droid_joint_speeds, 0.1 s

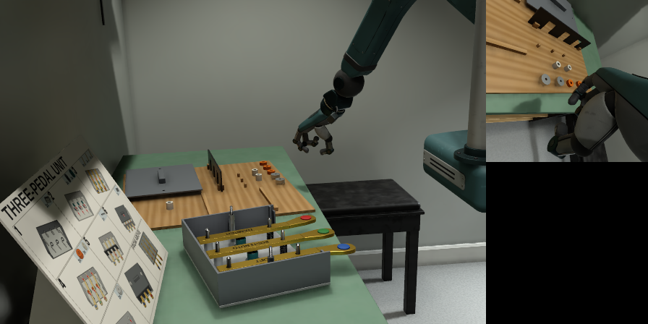R joints -35 40 107 -5 -20, 541 338 876, 15 -14 -98, 64 77 -1, 21, tips 17 22 106, 17 72 107, 6 43 74. Torso joints 640. Base. Camera -888 598 1261, 96 -4 -27, -6 -100 -4

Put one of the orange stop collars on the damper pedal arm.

[0.00, 0.01, -0.02, 0.01, 0.00, 0.78, 0.000, 0.000, 0.000, 0.000, 0.000, 0.000, 0.000, 0.000, 0.000, 0.000, 0.109, 0.000, 0.03]
